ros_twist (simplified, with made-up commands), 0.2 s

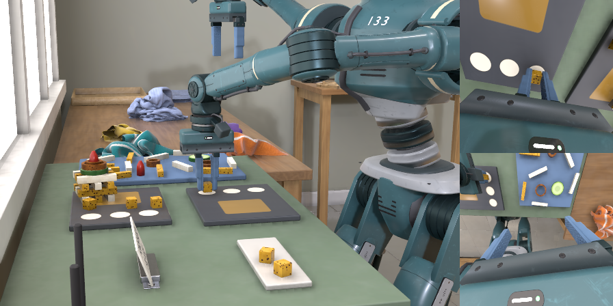R 285 -304 304, 0 0 -100, 0 -100 0, 110. L 432 -108 30, 0 0 -100, 97 -26 0, 19. Base. Camera 999 1126 382, -44 -87 -20, -89 45 0

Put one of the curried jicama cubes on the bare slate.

right_twist: {linear: {x: 0.000, y: 0.000, z: 0.000}, angular: {x: 0.00, y: 0.00, z: 0.00}}
right_gripper: {position: 0.110}
left_twist: {linear: {x: 0.000, y: 0.000, z: 0.000}, angular: {x: 0.00, y: 0.00, z: 0.00}}
left_gripper: {position: 0.030}
cmd_vel: {linear: {x: 0.000, y: 0.000}, angular: {z: 0.00}}
